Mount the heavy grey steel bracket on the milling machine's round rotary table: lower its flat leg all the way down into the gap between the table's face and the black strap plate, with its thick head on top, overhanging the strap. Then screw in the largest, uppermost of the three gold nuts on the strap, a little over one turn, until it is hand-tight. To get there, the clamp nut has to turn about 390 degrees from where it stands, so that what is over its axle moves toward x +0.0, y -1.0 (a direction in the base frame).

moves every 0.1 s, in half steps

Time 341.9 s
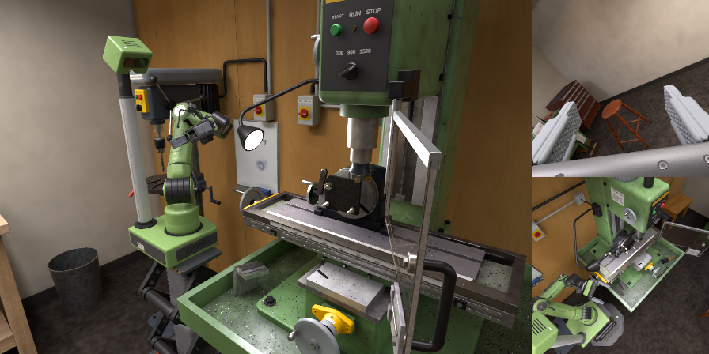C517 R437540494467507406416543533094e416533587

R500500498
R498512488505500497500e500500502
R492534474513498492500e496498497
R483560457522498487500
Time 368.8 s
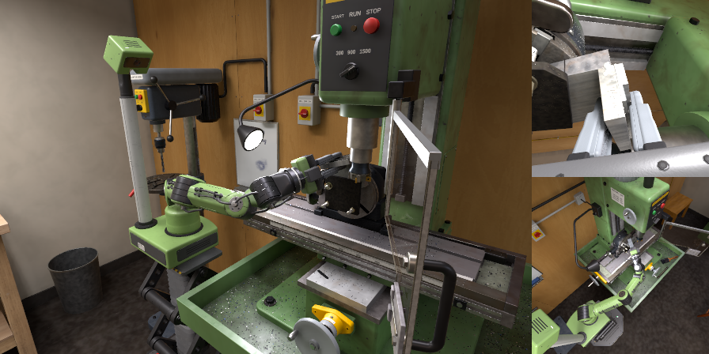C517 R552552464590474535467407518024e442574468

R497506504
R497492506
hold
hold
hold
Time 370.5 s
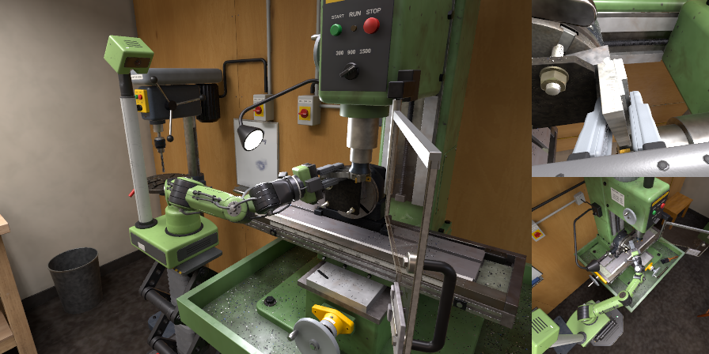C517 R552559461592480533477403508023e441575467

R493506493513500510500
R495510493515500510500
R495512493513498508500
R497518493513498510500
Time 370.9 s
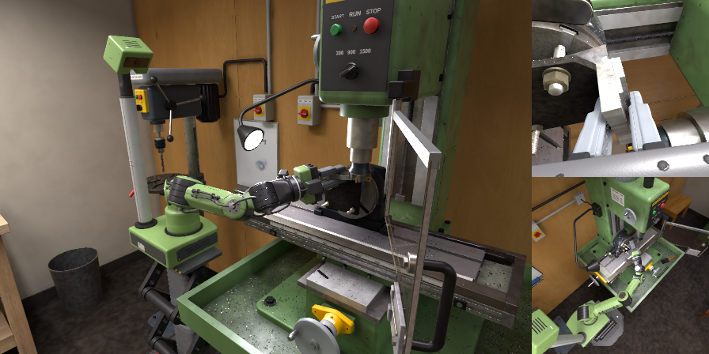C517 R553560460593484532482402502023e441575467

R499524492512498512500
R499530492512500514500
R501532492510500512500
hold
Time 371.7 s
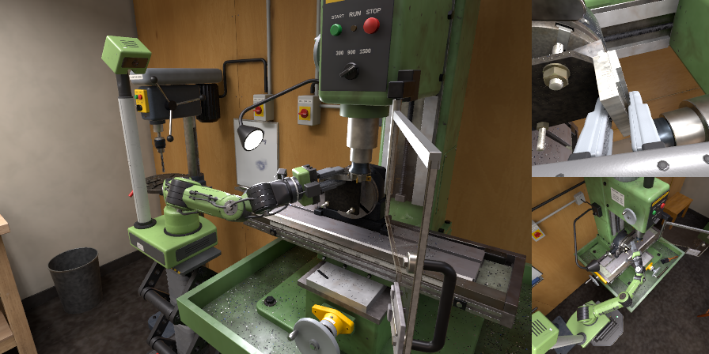C517 R552561459594484531485401494022e441576467

hold
R509528506498498510500
hold
hold
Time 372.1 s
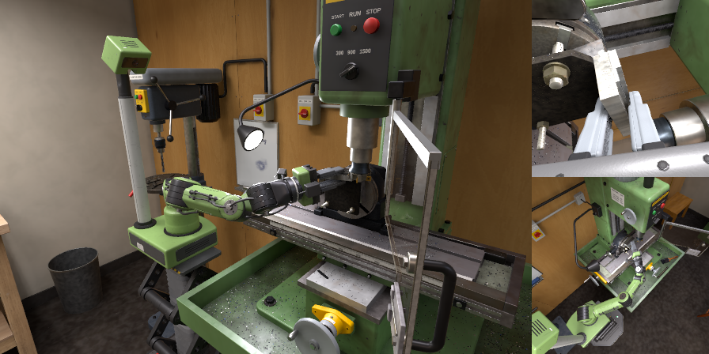C517 R552561459594485531486401495022e440575467

hold
hold
hold
hold
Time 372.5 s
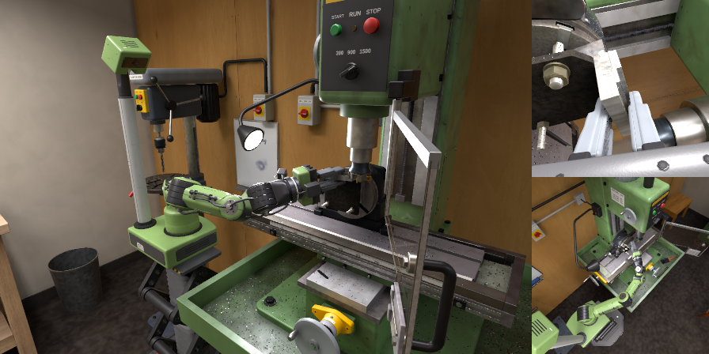C517 R552561459594485531486401495022e441575467

hold
hold
hold
hold
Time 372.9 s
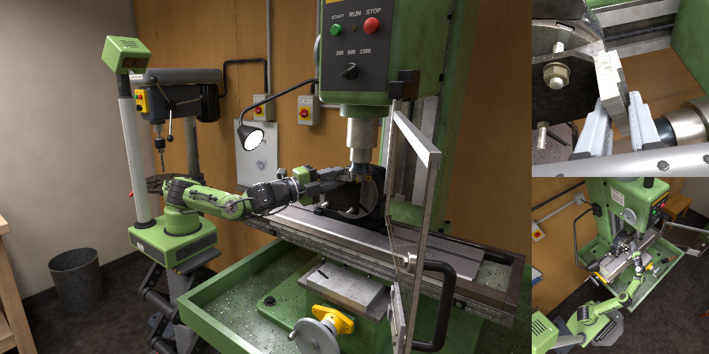C517 R552561459594485531486401495022e441575467

hold
hold
R510532504498500514500
R508526503
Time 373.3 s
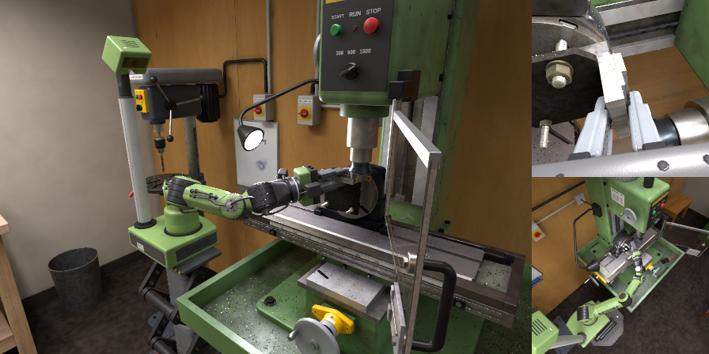C517 R552562459595488530489401496022e441575467

R505520505
R503526505499498506518
hold
hold
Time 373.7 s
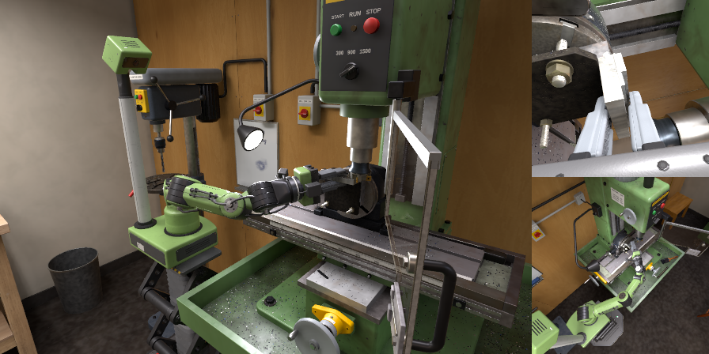C517 R552562459594488530489401496022e440574467

hold
hold
hold
R497504504
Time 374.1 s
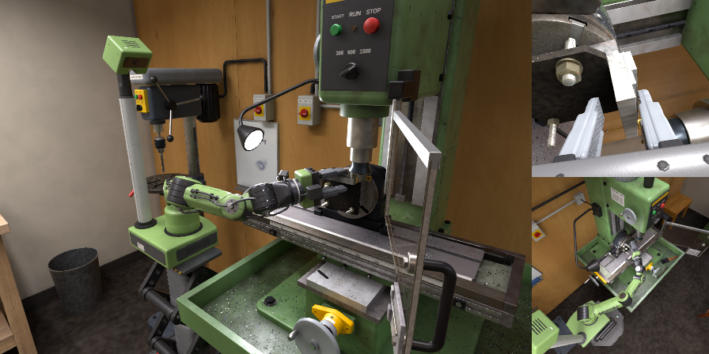C517 R553564459595490531490401496041e441575467

R492494501
R481486495
R457486489
R441496488494498497497
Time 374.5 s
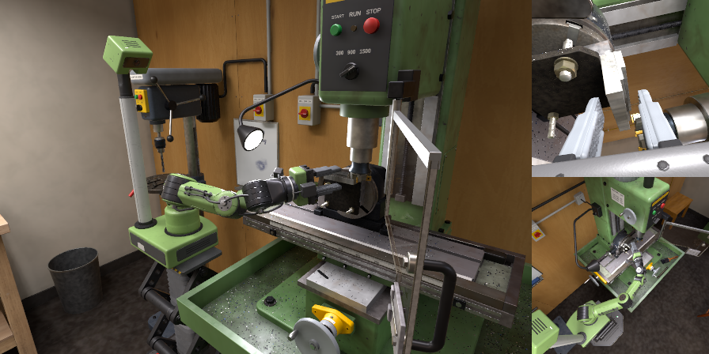C517 R547562457595491531492400497040e437573467

R442504493470494485500
R457508501442488472500e506530491
R476510508421484463497e541550498
R490512515413484460496e567564501
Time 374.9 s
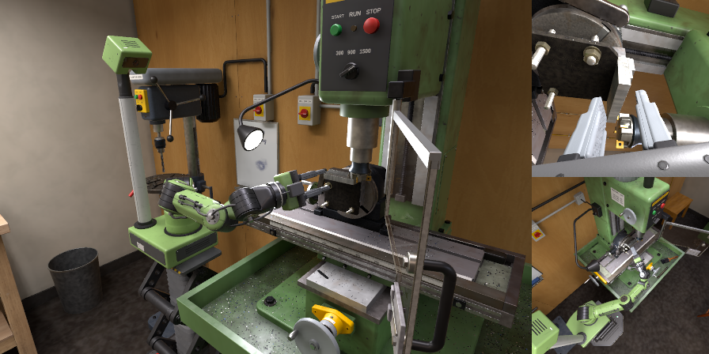C517 R539564457589488543471411536033e435577465

R495514517410484457497e587574516
R493516517410484457496e593566525
R492520515410484457500e580538531
R492520513412484457500
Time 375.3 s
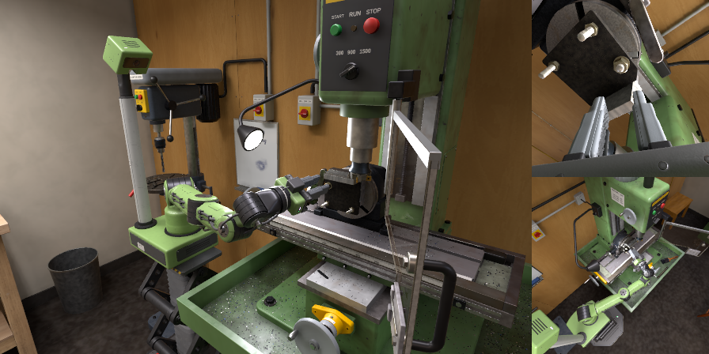C517 R538567459581495559444461573029e452589469

R492514515415488452500
R494510513418492446500
R494508509418498440500e500502500
R494508511421500439500
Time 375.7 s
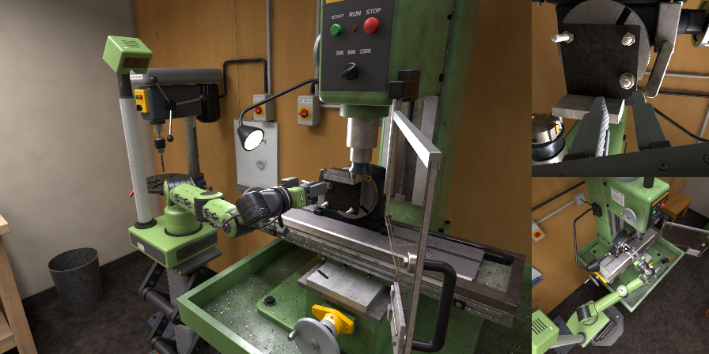C517 R537570461577500564438521575029e457588472

R494508509421500437500
R496508512421500437500
R498506512423500437500e498510498
R500506514429500440500e495510495
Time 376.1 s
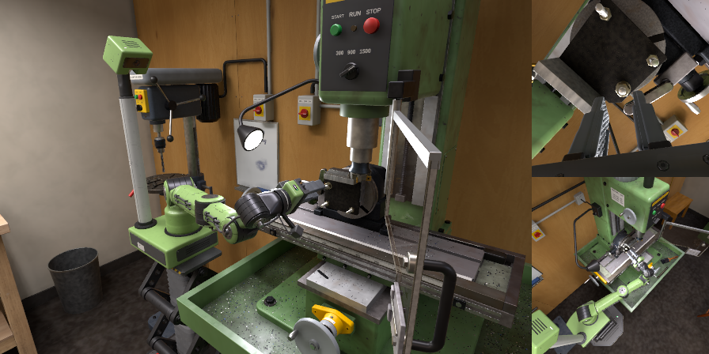C517 R536572463578500563466585541029e457591471

R509502518441500450500e503506505
R519500521455500464500
R516498517475500482500
R505498509
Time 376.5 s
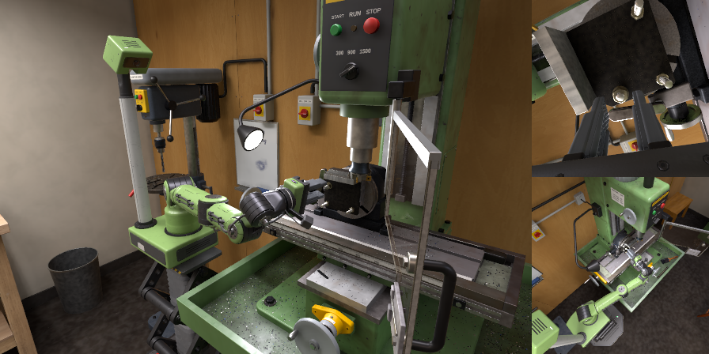C517 R539572466577501563486598516029e459591473

hold
hold
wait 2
R500500502
R502502502e492500497
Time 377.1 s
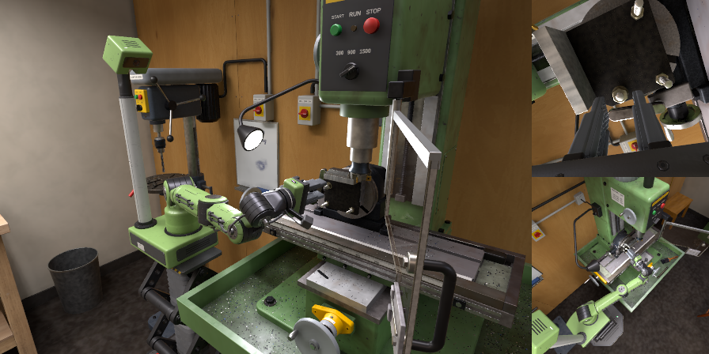C517 R539573465578501563486598516029e459592473

hold
hold
R507496509500500498500
R516496517
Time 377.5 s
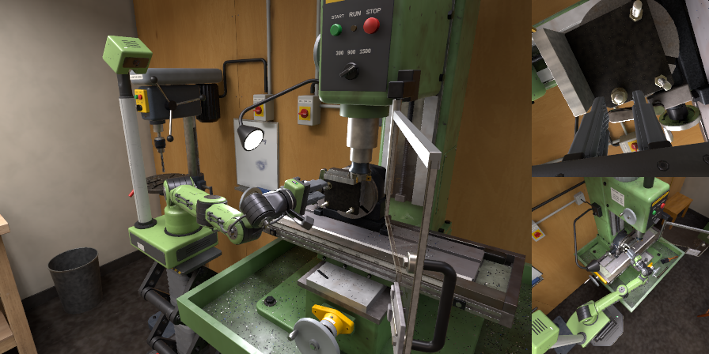C517 R540573466577500563487598516029e458592472

R523496522500500498500
R521496520
R512496514e504498503
hold
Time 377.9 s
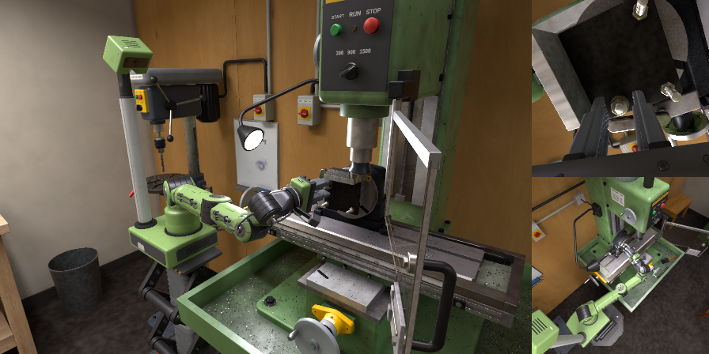C517 R544573469577499563487598516029e461592474

hold
hold
R498500502500500500471
hold
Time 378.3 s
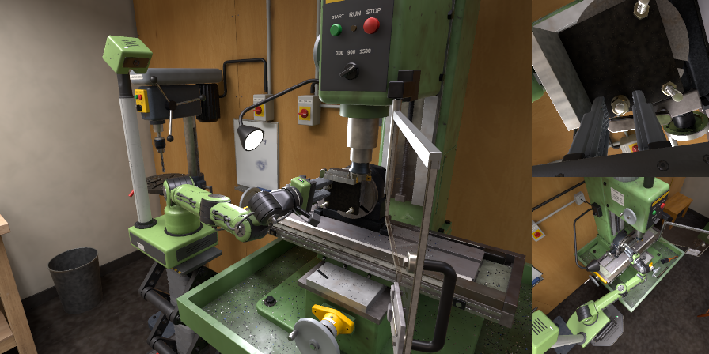C517 R544573469577499563487598516029e460592474

hold
hold
hold
hold
R499498504505500505500
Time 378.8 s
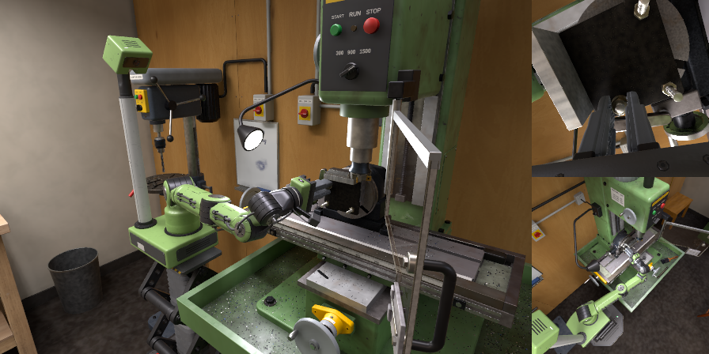C517 R544572469578499563488598517017e460592474

R499498504532500527500
R499498504564500553500
R500498502585500566500
R498498502590500569500
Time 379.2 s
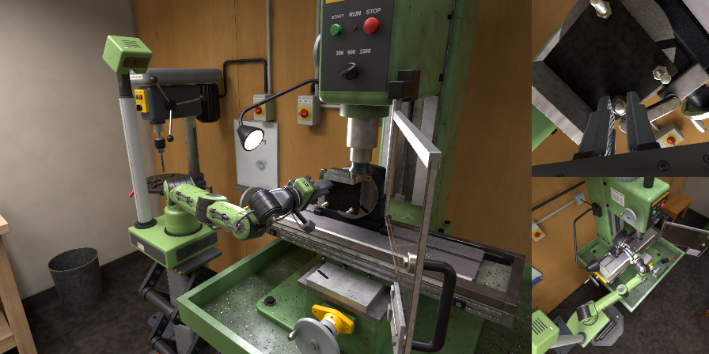C517 R544573469577501563460578548017e457590472

R498498502590500571500
R498498502590500571500
R498498502588500571500
R498498502588500571500
